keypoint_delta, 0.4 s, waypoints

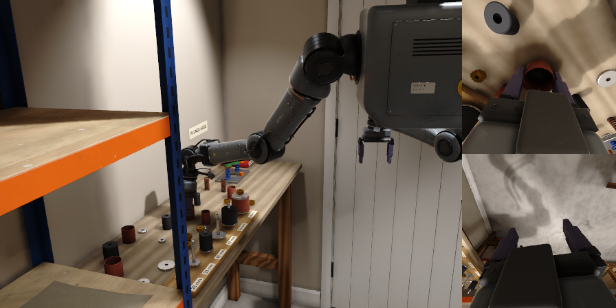R 533 487 1556, 0 100 0, 99 0 -13, 94. L -191 632 1476, -13 99 -3, -24 0 97, 58. Base. Camera 668, -1 27 96, 100 4 0

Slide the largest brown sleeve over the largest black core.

L500489500502500491498500509 B500500500
